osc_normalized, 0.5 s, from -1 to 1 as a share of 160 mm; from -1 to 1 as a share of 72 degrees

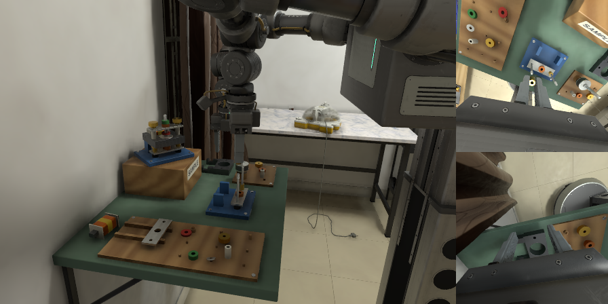R 465 -255 51, 0 0 -100, -99 10 0, 62. L 407 73 153, 0 0 -100, 12 -99 0, 12. Base. Camera 365 804 435, 9 -93 -35, -99 -10 2

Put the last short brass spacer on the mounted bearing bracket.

[0.000, 0.000, 0.000, 0.000, 0.000, 0.000, -0.12, 0.001, 0.001, -0.128, 0.000, 0.000, 0.000, 0.87, 0.000, 0.000, 0.000]
